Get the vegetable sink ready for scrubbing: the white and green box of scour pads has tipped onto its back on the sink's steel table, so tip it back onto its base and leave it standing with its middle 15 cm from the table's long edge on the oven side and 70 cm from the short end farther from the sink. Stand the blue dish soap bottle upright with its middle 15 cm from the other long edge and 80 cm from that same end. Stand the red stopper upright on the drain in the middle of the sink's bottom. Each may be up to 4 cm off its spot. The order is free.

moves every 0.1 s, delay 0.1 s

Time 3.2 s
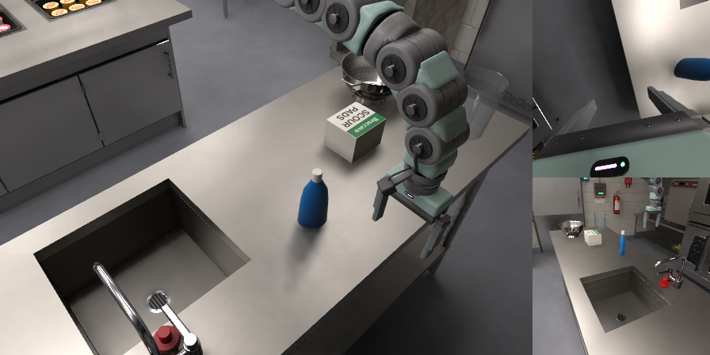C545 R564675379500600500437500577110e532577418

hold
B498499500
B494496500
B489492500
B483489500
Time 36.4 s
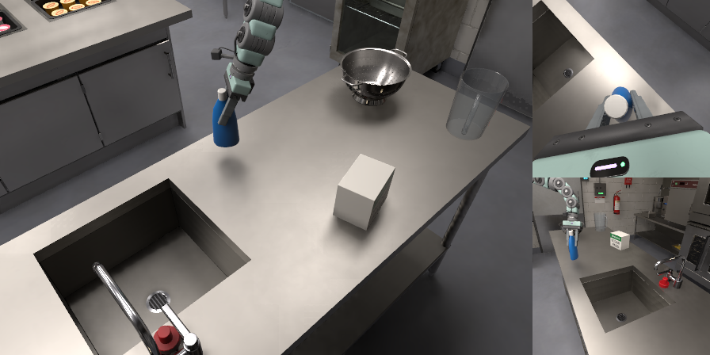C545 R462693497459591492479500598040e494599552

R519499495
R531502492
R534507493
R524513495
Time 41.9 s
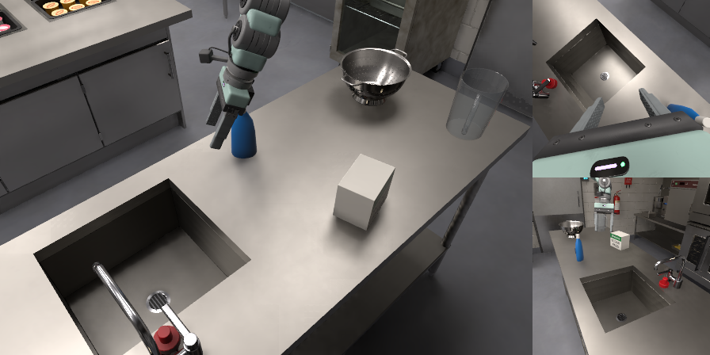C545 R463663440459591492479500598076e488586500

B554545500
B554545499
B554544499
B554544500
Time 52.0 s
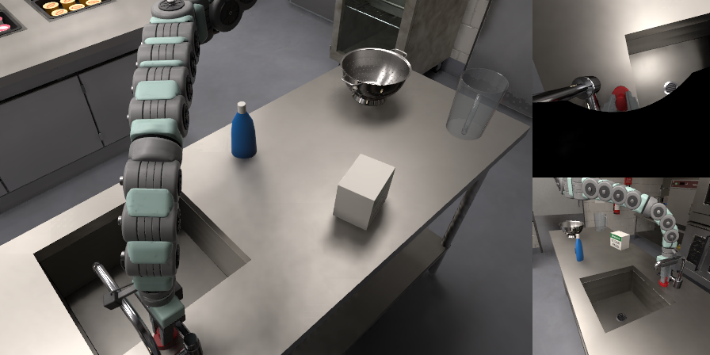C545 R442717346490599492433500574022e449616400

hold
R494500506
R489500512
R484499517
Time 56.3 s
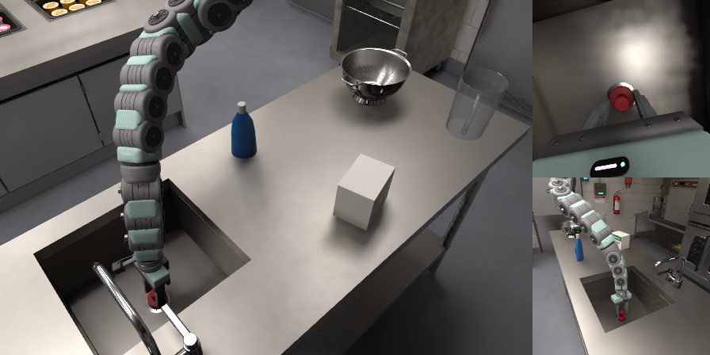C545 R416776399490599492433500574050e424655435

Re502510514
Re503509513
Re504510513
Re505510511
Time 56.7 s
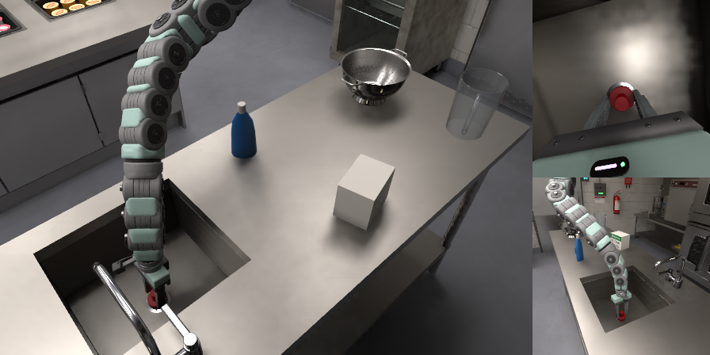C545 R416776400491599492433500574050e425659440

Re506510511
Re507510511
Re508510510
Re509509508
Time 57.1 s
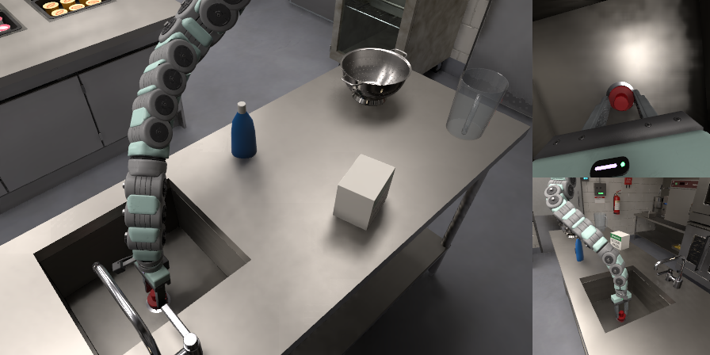C545 R416776400491599492433500574050e427662444

Re510509507
Re511510506
Re511508506
Re511507504
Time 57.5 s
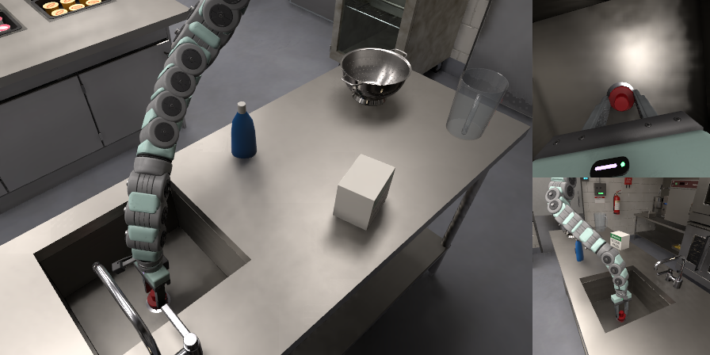C545 R416776399491599492433500574050e431666447

Re512507502
R499500499e513507501
Re514506501
Re515506499
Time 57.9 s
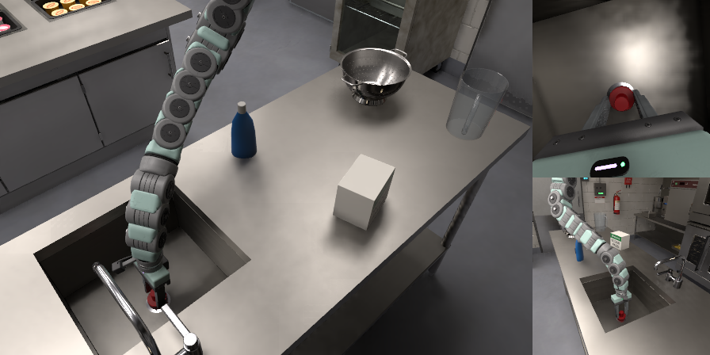C545 R416775399491599492433500574050e436669448

Re515505498
Re516505496
Re516504495
Re515503495
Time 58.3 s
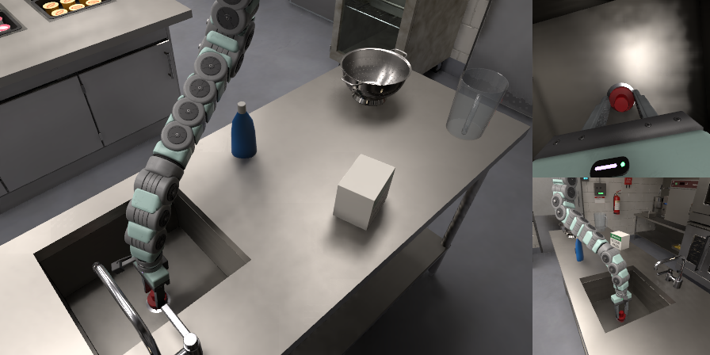C545 R416776399491599491433500574050e444672447

Re514503495
Re514503496
R501500500e512503495
R501500500e510503495
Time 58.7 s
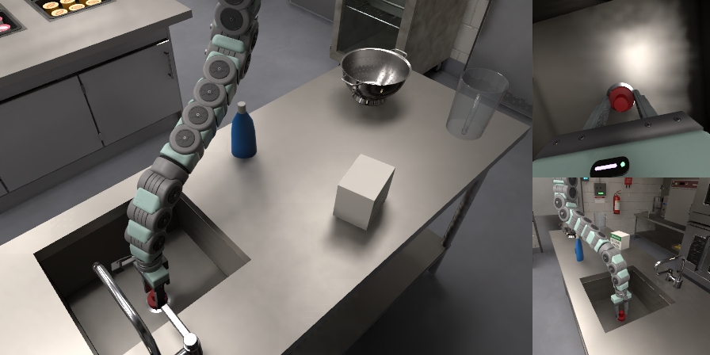C545 R416776399491599491433500574050e448672445

Re509503496
Re508503497
hold
hold
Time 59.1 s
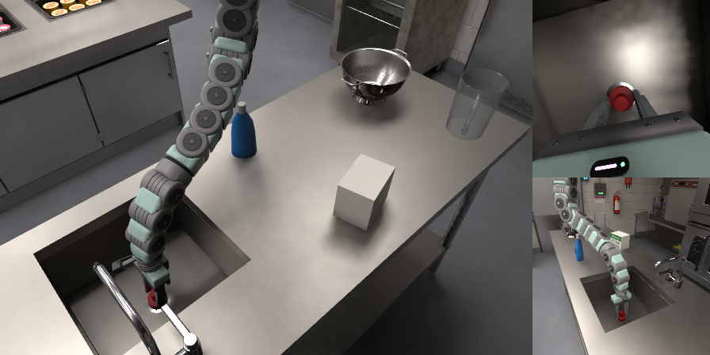C545 R416775399491599491433500574050e451674444

Re508507498
hold
Re507507498
R499499500
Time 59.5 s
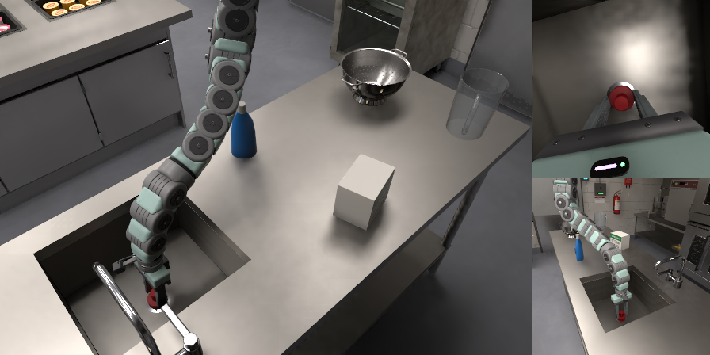C545 R416776399491599491433500574050e453675444

R500490499
R498479498e515495495
R502467495e519490492
R503456492
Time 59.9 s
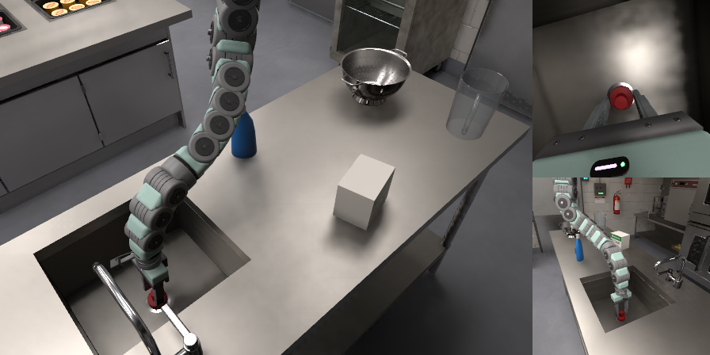C545 R416771399491599491433501574050e458675443

R506451485
R508451479e510476483
R510451475e508478482
R509450474e505480482
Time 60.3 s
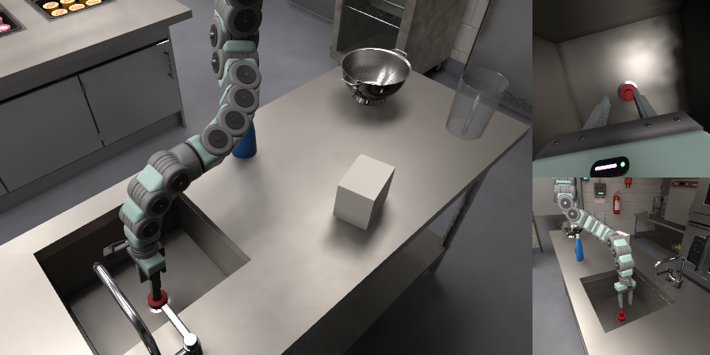C545 R419752394491599490433501574050e465666437

R510450474e503476481
R510449475
R509451476
R509455479
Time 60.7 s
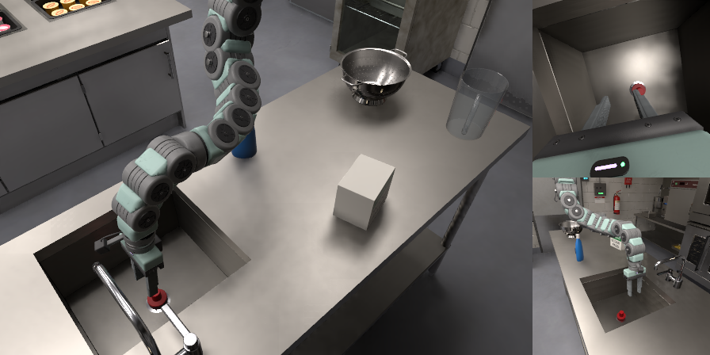C545 R423727382490599491433500574050e468653428

R506464484
R505475489
R503487494
Re497500496
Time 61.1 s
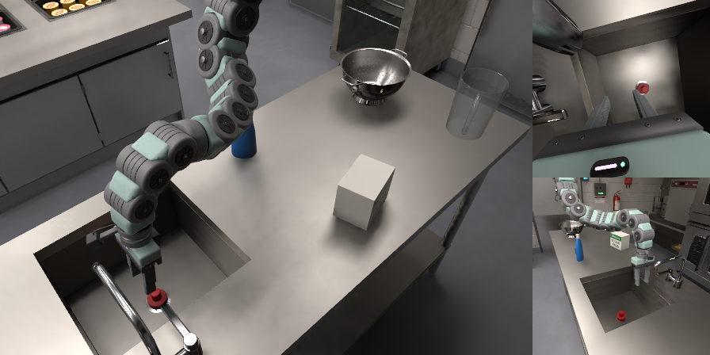C545 R425715376490599491433500574050e467647424

R500500500
hold
hold
hold
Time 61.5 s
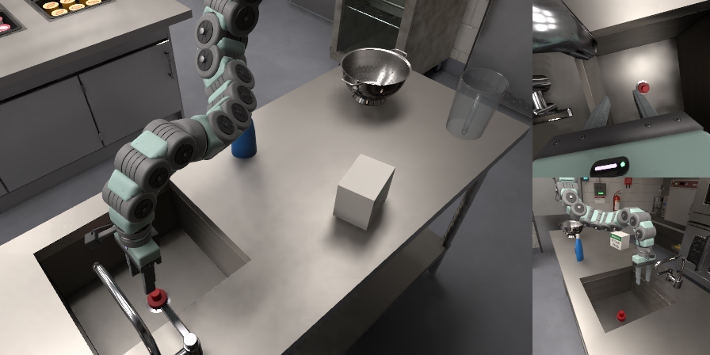C545 R426714375490599492433500574050e467647424

hold
hold
hold
hold
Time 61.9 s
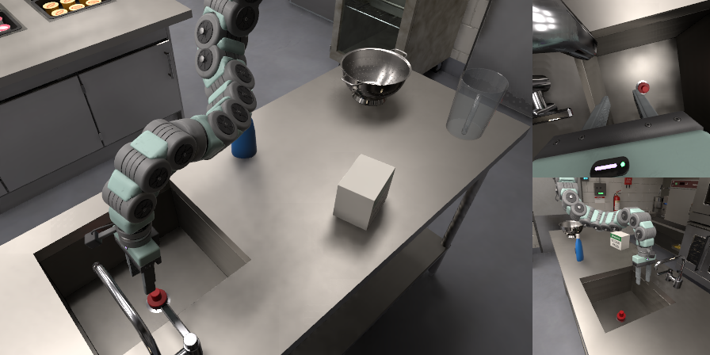C545 R426714375490599492433500574050e467647424

hold
hold
hold
hold
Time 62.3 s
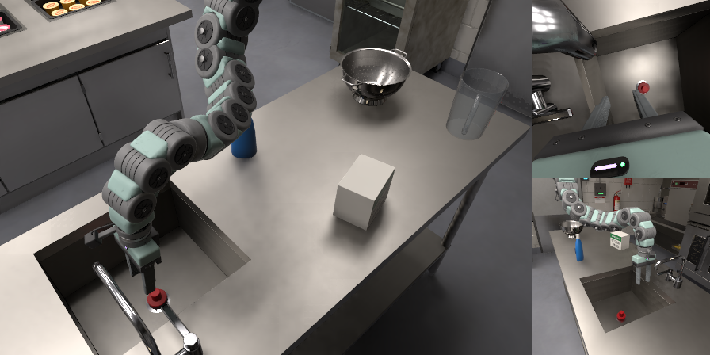C545 R426714375490599492433500574050e467647424

done
